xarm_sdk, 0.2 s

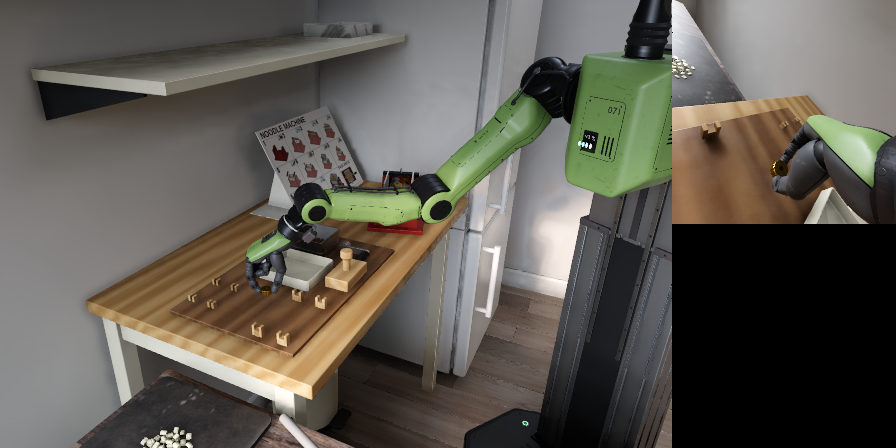R 668 -351 865, 0 0 -100, 88 -48 0, 9, tips 15 29 124, 15 63 125, 7 44 65, -10 41 57. Base. Camera 1014 591 1467, -44 -80 -41, -87 49 0
arm.set_servo_cartesian([667.8, -350.6, 865.5, 179.7, 0.1, 61.4])
arm.set_gripper_position(80)
arm.move_thumb(15.0, 29.4, 123.8)
arm.move_index(15.3, 62.6, 124.7)
arm.move_middle(6.9, 44.3, 65.3)
arm.move_ring(-9.9, 41.1, 57.0)
base.move(0.0, 0.0, 0.0)

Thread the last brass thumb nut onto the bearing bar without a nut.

arm.set_servo_cartesian([675.8, -344.9, 910.3, 179.7, 0.1, 61.9])
arm.set_gripper_position(0)
arm.move_thumb(16.1, 43.0, 119.9)
arm.move_index(17.0, 49.7, 120.8)
arm.move_middle(6.9, 44.3, 63.3)
arm.move_ring(-9.9, 41.3, 56.5)
